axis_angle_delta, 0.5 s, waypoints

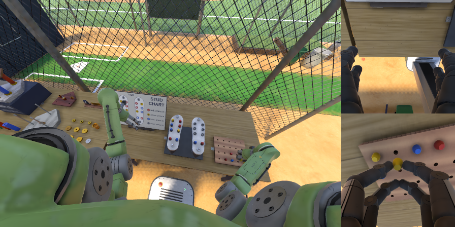R 386 -444 85, 14 -2 -99, 15 99 0, 13, tips 18 -15 147, 18 14 146, -18 7 146, -18 -5 147. L 397 350 286, 0 0 -100, 0 -100 0, 126, tips 18 74 147, 18 -74 147, -18 -74 147, -18 74 147. Base. Camera 103 12 917, 56 10 -82, 18 -98 0

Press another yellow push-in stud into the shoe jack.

right position: 3.8 13.8 11.6; rotation: 0.55 0.77 0.32 0.2; gripper: 0.0; thumb: 0.0 0.4 -0.1; index: 0.0 -0.4 -0.2; middle: 0.0 -0.7 -0.3; ring: 0.0 0.7 -0.3
left position: 0.0 0.0 0.0; rotation: -0.47 -0.88 -0.03 0.1
base: 0.0 0.0 0.0
